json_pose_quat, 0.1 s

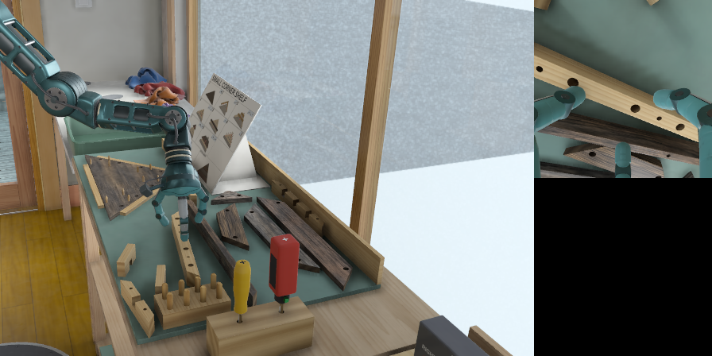R 579 -122 83, 3 6 -100, -14 99 6, 78, tips 0 -53 152, 39 22 153, -39 22 153. Base. Camera 665 -1344 725, 8 92 -39, 100 -7 4
{"arm": {"position": [0.579, -0.122, 0.083], "rotation": [0.017, -0.071, 0.997, 0.029], "gripper": 0.078, "thumb": [0.000, -0.053, 0.152], "index": [0.039, 0.022, 0.153], "middle": [-0.039, 0.022, 0.153]}, "base": [0.000, 0.000, 0.000]}

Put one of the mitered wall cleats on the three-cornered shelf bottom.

{"arm": {"position": [0.583, -0.131, 0.080], "rotation": [0.006, -0.209, 0.978, 0.019], "gripper": 0.058, "thumb": [0.000, -0.042, 0.152], "index": [0.028, 0.016, 0.153], "middle": [-0.028, 0.016, 0.153]}}
